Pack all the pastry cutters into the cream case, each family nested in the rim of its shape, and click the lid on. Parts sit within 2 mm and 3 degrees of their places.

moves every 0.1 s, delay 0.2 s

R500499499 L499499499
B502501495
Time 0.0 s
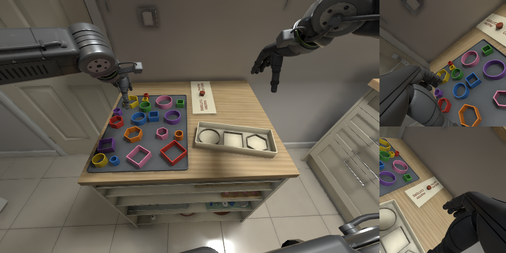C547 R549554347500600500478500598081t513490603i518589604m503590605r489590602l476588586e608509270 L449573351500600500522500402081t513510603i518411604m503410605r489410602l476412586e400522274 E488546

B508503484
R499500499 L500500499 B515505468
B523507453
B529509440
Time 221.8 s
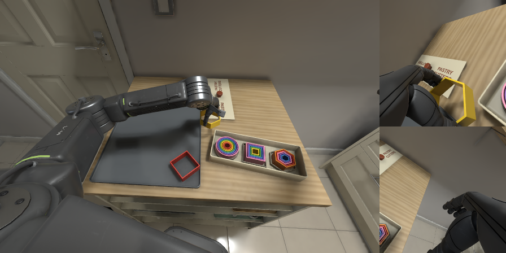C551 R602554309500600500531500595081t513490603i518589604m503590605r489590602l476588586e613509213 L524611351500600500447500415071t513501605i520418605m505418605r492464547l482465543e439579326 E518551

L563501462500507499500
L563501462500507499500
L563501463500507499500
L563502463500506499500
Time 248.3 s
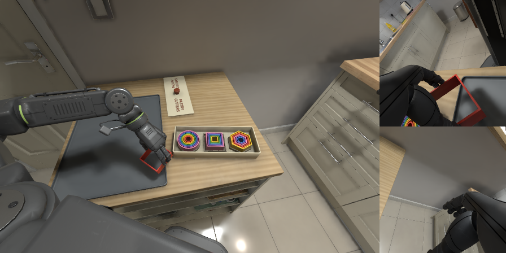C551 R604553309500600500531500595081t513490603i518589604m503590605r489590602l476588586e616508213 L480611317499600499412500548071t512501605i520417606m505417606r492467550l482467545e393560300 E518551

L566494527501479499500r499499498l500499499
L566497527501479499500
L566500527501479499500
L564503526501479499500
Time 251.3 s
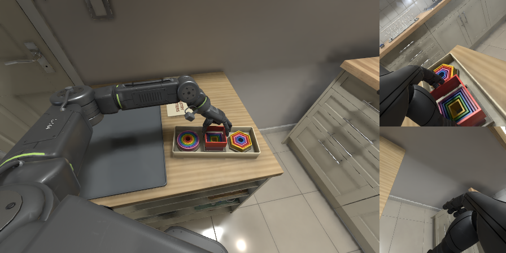C551 R604553309500600500531500595081t513490603i518589604m503590605r489590602l476588586e616508213 L525615337503599486400503499071t512501605i520417606m506417606r492465547l482465543e429571324 E518551

L499509499
L500506499
hold
hold
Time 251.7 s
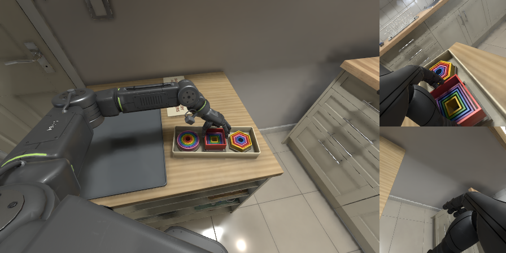C551 R604553309500600500531500595081t513490603i518589604m503590605r489590602l476588586e616508213 L525618337503599486400503499071t513500604i520416605m505417606r492464547l482465543e429572323 E518551

Lt499486501
hold
hold
hold
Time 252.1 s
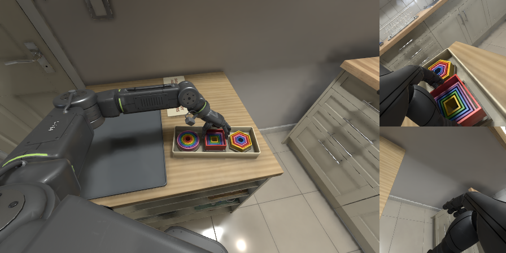C551 R604553309500600500531500595081t513490603i518589604m503590605r489590602l476588586e616508213 L525619337503599486400503499071t513501604i520417605m505417606r492464547l482465543e429573323 E518551

L499500499500501500500
L499501499500502500500
L499504499
L499507499
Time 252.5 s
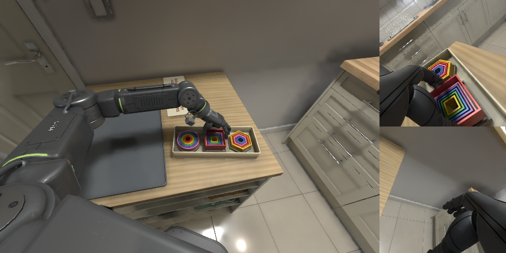C551 R604553309500600500531500595081t513490603i518589604m503590605r489590602l476588586e616508213 L525619337503599485400503499071t512501605i520417605m505417606r492464547l482465543e429573323 E518551

L499508499
L499508500
L499508500
L499507500
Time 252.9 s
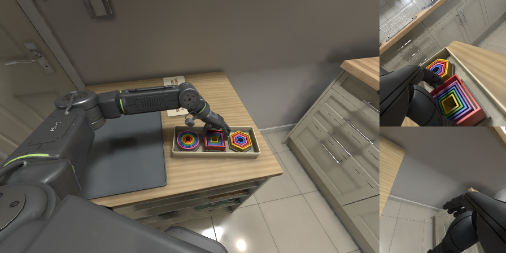C551 R604553308500600500531500595081t513490603i518589604m503590605r489590602l476588586e616508213 L525621337503599485400503500072t512501605i520416605m505416605r492464547l482465543e430574323 E518551

L499505499
hold
hold
hold
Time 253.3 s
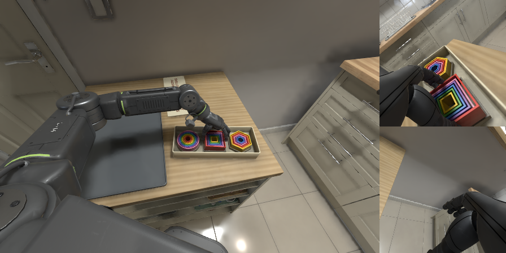C551 R604553309500600500531500595081t513490603i518589604m503590605r489590602l476588586e616508213 L525622337503599486400503500072t513501605i520416605m505416605r492464547l482465543e430574323 E518551

L499500499500500499500
L498498499500500498500
L498496500500500495500
L498495500500500493500
L498495500500500492500
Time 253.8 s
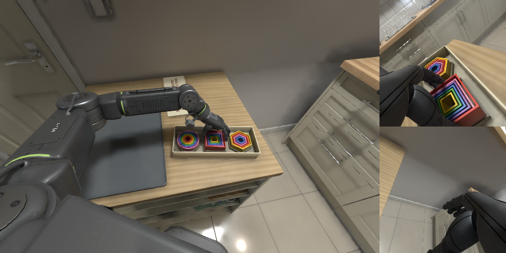C551 R604553309500600500531500595081t513490603i518589604m503590605r489590602l476588586e616508213 L525622337504599486400504500072t512501605i520416605m505416605r492464547l482465543e429575323 E518551

L498495499500500492500
L499496499500500494500
L499497499500500496500
hold
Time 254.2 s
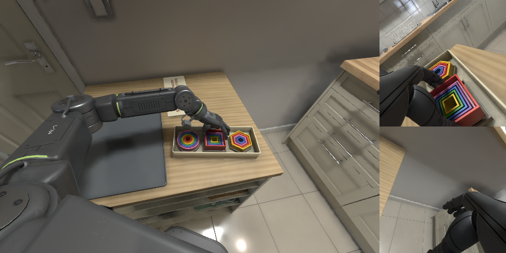C551 R604553309500600500531500595081t513490603i518589604m503590605r489590602l476588586e616508213 L525621337513598485401513500072t512501605i520416605m505416605r492464547l482465543e426576321 E518551

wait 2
L500500499
L500500499499500500500e503497502
L501501499498500501500
hold
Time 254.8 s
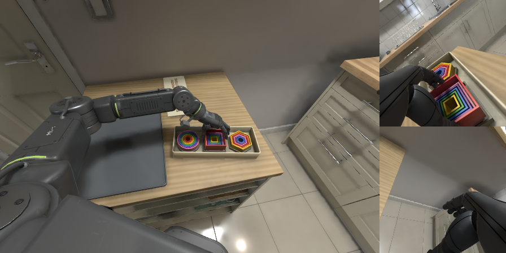C551 R604553309500600500531500595081t513490603i518589604m503590605r489590602l476588586e616508213 L525620337514598485401514500072t512501605i520416605m505416605r492464547l482465543e426576321 E518551

L500502499
L499503499
L499505499
L499505499
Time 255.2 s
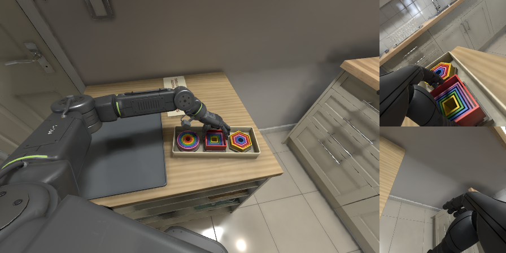C551 R604553309500600500531500595081t513490603i518589604m503590605r489590602l476588586e616508213 L525621337513598484401513500072t512501605i520416605m505416605r492464547l482465543e427576322 E518551

L499506499
L499506499
L499505499
L500504499
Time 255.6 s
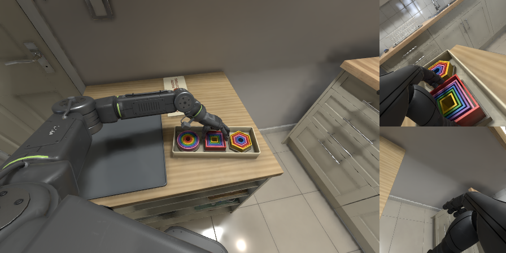C551 R604553309500600500531500595081t513490603i518589604m503590605r489590602l476588586e616508213 L525623337513598484401513500072t512501605i520416605m505416605r492464547l482465543e427577321 E518551

hold
hold
hold
Lt499489500i500506501m500506500
Lt500496500i500502500m500502500
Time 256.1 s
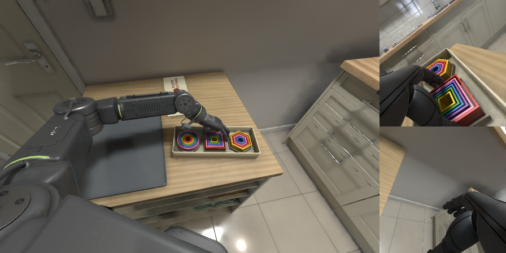C551 R604553309500600500531500595081t513490603i518589604m503590605r489590602l476588586e616508213 L525624337513598484401513500072t512501605i520416605m505416605r492464547l482465543e427577321 E518551

Lt500501500i500499500m500499500
L499500499i500498500m500498500
Lt500501500i500498500m500498500
Lt500502500i500498500m500498500
Lt500504500i500497499m500497500
Lt500504500i500499500m500498500
Lt501503499i500501500m499500500
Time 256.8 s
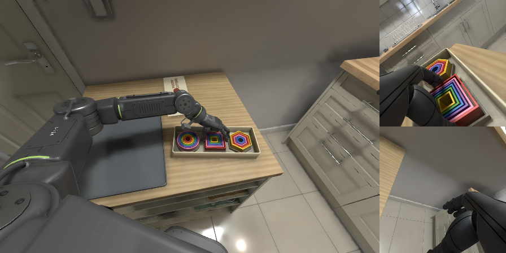C551 R604553309500600500531500595081t513490603i518589604m503590605r489590602l476588586e616508213 L525624337513598484401513500080t512505604i520412605m505413605r492464547l482465543e427577321 E518551

Lt501502500m500501500r500501501l500500501
Lr500502503l501502502
L499493500t500501500r500501505l500502504
L499487500r500501504l500501503
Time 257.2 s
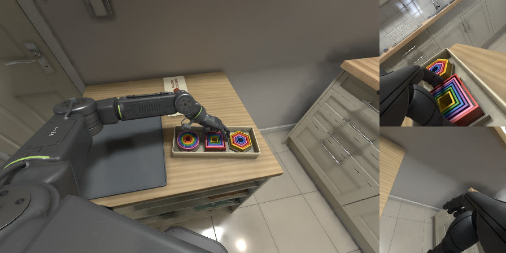C551 R604553309500600500531500595081t513490603i518589604m503590605r489590602l476588586e616508213 L525624337513598484401513500081t513508604i520413605m505413605r492465548l482465543e427577321 E518551

L499481499
L499479499r500500502l501500501
L499484499r500500502l501500501
Ll500500501
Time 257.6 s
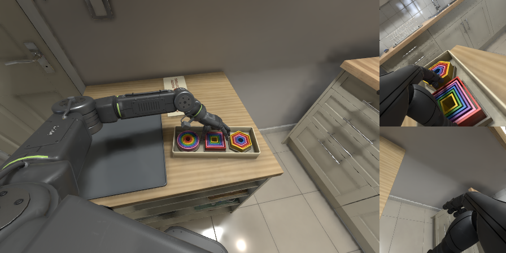C551 R604553309500600500531500595081t513490603i518589604m503590605r489590602l476588586e616508213 L525621337513598484401513500081t513509604i520413605m505413605r492466552l482467547e427575322 E518551

Lr500500502l500500501
Ll500500501
Ll500500501
Ll500500501
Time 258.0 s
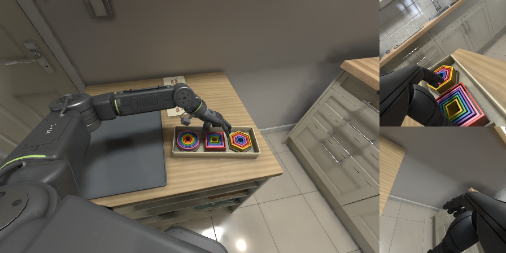C551 R604553309500600500531500595081t513490603i518589604m503590605r489590602l476588586e616508213 L525618337513598484401513500081t513509604i520413605m505413605r492466555l482467549e426575322 E518551

L497496504501497500500t500492501i500508501m500506500l500500501
L493490512501492500500t500487501i500513501m500511500
L486486524502484501500t500487500i500513500m500512500
L479485537502475502500t500490500i500511500m500512500
L472488548502467503500t500499500i500501500m500502500
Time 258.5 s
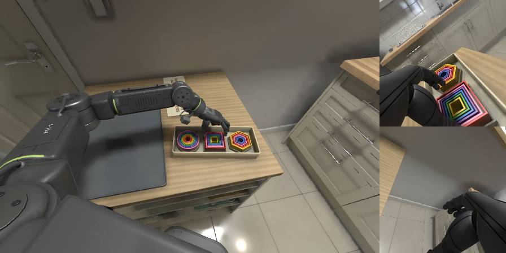C551 R604553309500600500531500595081t513490603i518589604m503590605r489590602l476588586e616508213 L523615340514598486401513493060t513497605i520425606m505423605r492466555l482467549e424573322 E518551

L469491556502462503500t500493500i500504500m500505500r500500499
L467493561503460504500t500497500i500502500r500500501
L466496563502458505500t500496500m500503500r499500500
L465497564502458505500t500500499m500502500r500500501
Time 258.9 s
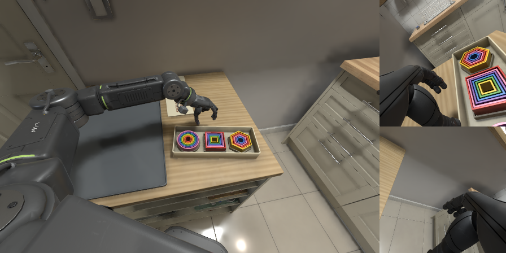C551 R604553309500600500531500595081t513490603i518589604m503590605r489590602l476588586e616508213 L513612361514599494414509451047t513490605i520431606m505430605r492466555l482467550e419569320 E518551

L465499564501457505500t500497500i500502500m500502500r500500499e507494505
L465500564501457505500t500501500i500501500m500501500r501500500e513493508
L466501564501457506500t500501500
L466502564500458506500i500499500r500500501
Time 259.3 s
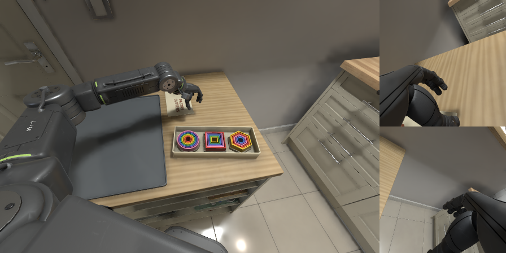C551 R604553309500600500531500595081t513490603i518589604m503590605r489590602l476588586e616508213 L503612379510599499441506419044t513489605i520432606m505432605r492466555l482467550e420567321 E518551

L466504564499458506500
L466506562499458505500
L468508560499460505500
L473510551499465504500
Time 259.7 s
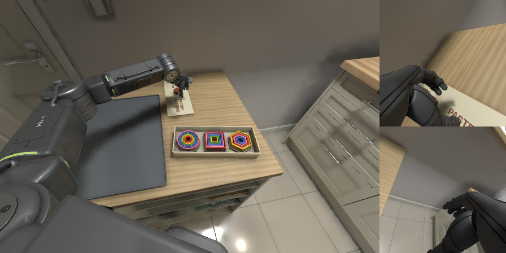C551 R604553309500600500531500595081t513490603i518589604m503590605r489590602l476588586e616508213 L491613400504600501484502401046t513490604i520431606m505432605r492466556l482467550e430566325 E518551

L479512540499473503500
L485512526499482502500
L491508513500490502500
hold
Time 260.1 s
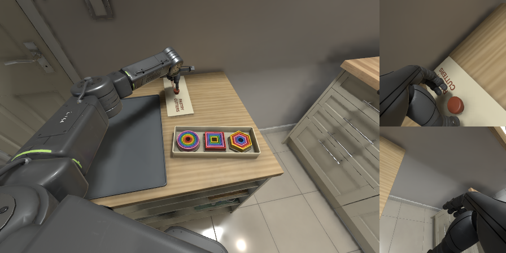C551 R604553308500600500531500595081t513490603i518589604m503590605r489590602l476588586e616508212 L483617415501600499518499402046t513490604i520431606m505432605r492466556l482467550e445566328 E518551

hold
hold
hold
L501504497
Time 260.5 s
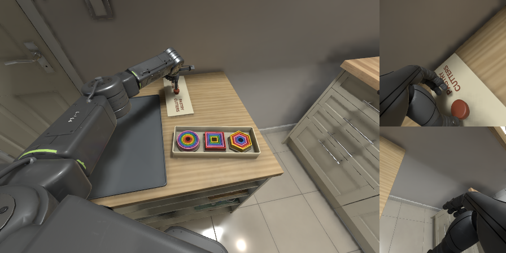C551 R604553308500600500531500595081t513490603i518589604m503590605r489590602l476588586e616508212 L482618417500600500521500402046t513490604i520431606m505432605r492466556l482467550e448566329 E518551

L503509495
L503514495
L502517496
L501518497
L500519498
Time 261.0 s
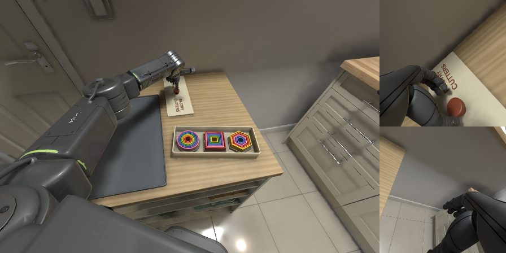C551 R604553308500600500531500595081t513490603i518589604m503590605r489590602l476588586e616508212 L483621416499600500521500402046t513490604i520431606m505432605r492466556l482467550e449568328 E518551

L499516498
L499511498
L500506498
hold
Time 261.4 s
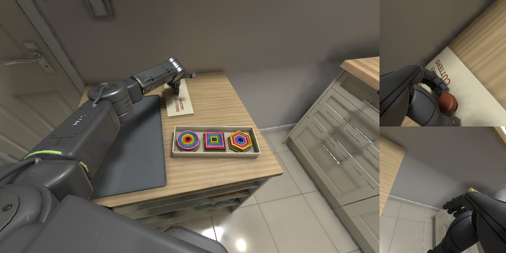C551 R604553308500600500531500595081t513490603i518589604m503590605r489590602l476588586e616508212 L483627416499600500521500402046t513490604i520431606m505432605r492466556l482467550e450571328 E518551

hold
hold
Lt500497500i500503500m500503500
Lt500495500i500505500m500505500
Lt500495500i500505500m500505500
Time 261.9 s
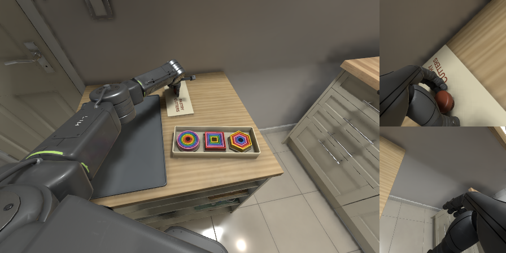C551 R604553308500600500531500595081t513490603i518589604m503590605r489590602l476588586e616508212 L484628415500600500521500402046t513490604i520431606m505432605r492466556l482467550e450571328 E518551

Lt500495500i500505500m500505500
Lt500496500i500506500m500505500
Lt500496500i500506500m500505500
Lt500496500i500506500m500505500
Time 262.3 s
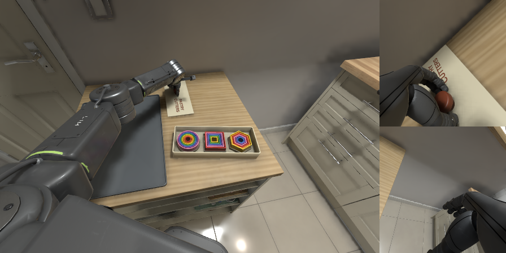C551 R604553308500600500531500595081t513490603i518589604m503590605r489590602l476588586e616508212 L484628415500600500521500402032t513484605i520438606m505439605r492466556l482467550e450571328 E518551

Lt500496500i500506500m500505500
Lt500496500i500506500m500505500
Lt499500500i500507500m500505500
Li500502500m500506500
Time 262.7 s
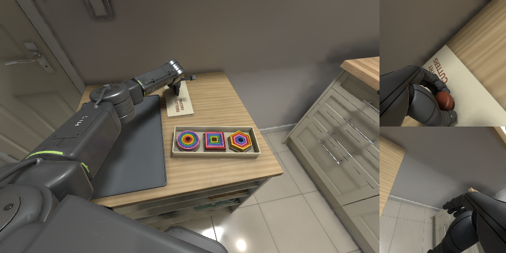C551 R604553308500600500531500595081t513490603i518589604m503590605r489590602l476588586e616508212 L484628415500600500521500402023t513481605i520445606m505445605r492466556l482467550e450571328 E518551

L499500499t500495499i499503499m500501499r500500499
Lt501487497i499504498m500502498r500500498l501500499
Lt501482496i499506498m500504498r500500497l501500498
L499498499i499507498m500505498
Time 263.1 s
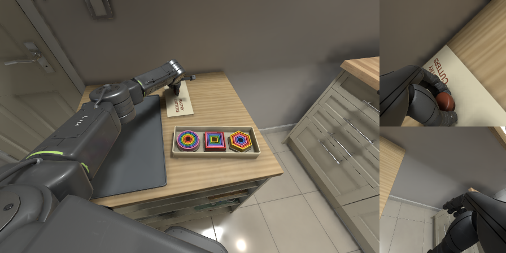C551 R604553308500600500531500595081t513490603i518589604m503590605r489590602l476588586e616508212 L484628416500600500521500402022t513482605i520447606m505447605r492466555l482467550e450571328 E518551

L499489499t501486497r500500498l500500498
L500478498r500500498l500500498
L503468492500504499500r500500498
L506464485500509499500m500506497r500500498l501499498
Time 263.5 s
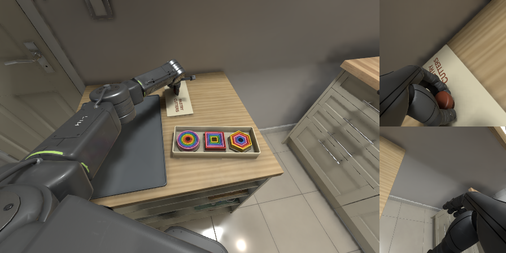C551 R604553309500600500531500595081t513490603i518589604m503590605r489590602l476588586e616508212 L484627416499600500521500402019t513478604i520447606m505447605r492466552l482467547e449570328 E518551

L510468475500515500500
L514477468500519500500r500500498l500500498
L518485463500522500500
L519490461499524499500
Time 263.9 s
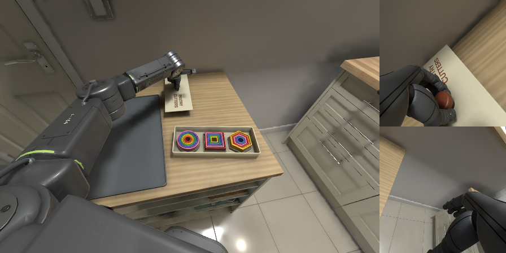C551 R604553308500600500531500595081t513490603i518589604m503590605r489590602l476588586e616508212 L486617411500600500511500401019t513478604i520447606m505447605r492466550l483466545e439567327 E518551

L520492461499525500500r500499499l500499499
L519493461499525500500
L520494461500525500500
L519495460500525499500r499499499l500499499
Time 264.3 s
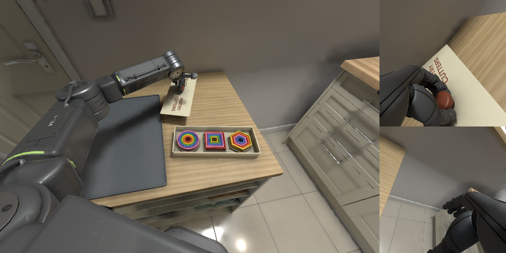C551 R604553308500600500531500595081t513490603i518589604m503590605r489590602l476588586e616508212 L492613399500600500485500401019t513478604i520447606m505447605r492466549l482466543e431568325 E518551

L519496460499525499500
L519496460499525499500
L520496461499524500500
L520496461500524500500m500506498r500499499
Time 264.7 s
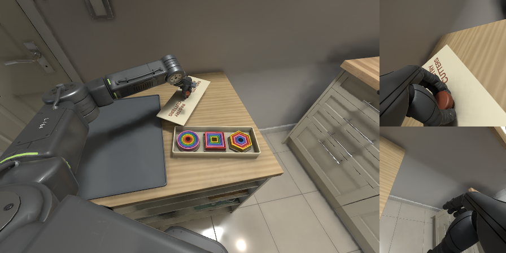C551 R604553308500600500531500595081t513490603i518589604m503590605r489590602l476588586e616508212 L500612385500600500455500411019t513478604i520447606m505447605r491465548l482465543e425568323 E518551

L520497461500525500500
L520498461500525500500
L520498461499525500500
L520498461499524499500
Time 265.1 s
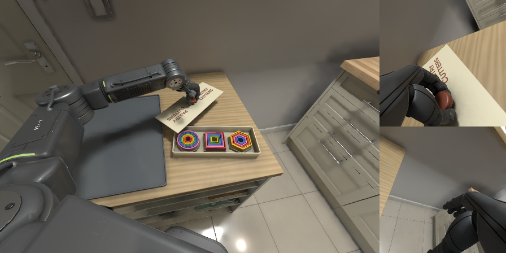C551 R604553309500600500531500595081t513490603i518589604m503590605r489590602l476588586e616508212 L506611374499600501435500424019t513478604i520447606m505447605r491464547l482465542e423568322 E518551

L519499461499524499500
L519499461499524499500
L519500461500525500500
L520500461500525500500
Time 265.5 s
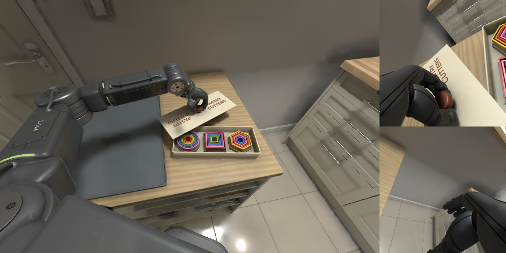C551 R604553309500600500531500595081t513490603i518589604m503590605r489590602l476588586e616508213 L512611362500600500417500444019t513478604i520447606m505447605r491464547l482465542e423569322 E518551

L519501461500525500500
L519502461499524500500
L518503463499523500500
L517504466499521500500
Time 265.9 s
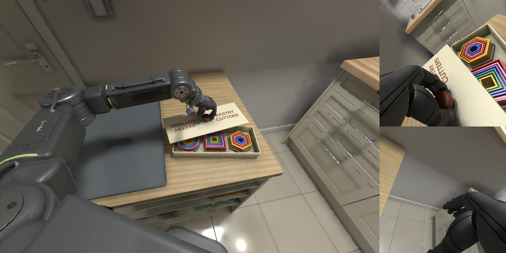C551 R604553309500600500531500595081t513490603i518589604m503590605r489590602l476588586e616508213 L519612349500600501405500470019t513478604i520447606m505447605r491464547l482465542e425570323 E518551

L514506472500518499500
L510507478500513499500
L506505486500508500500
L502502493
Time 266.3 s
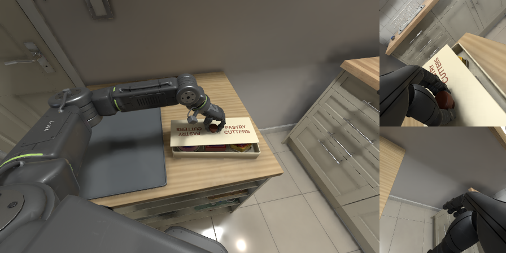C551 R604553309500600500531500595081t513490603i518589604m503590605r489590602l476588586e616508213 L524613339500600500400500493019t513478604i520447606m505447605r491464547l482465542e429572323 E518551

hold
hold
hold
L499499499500499499500
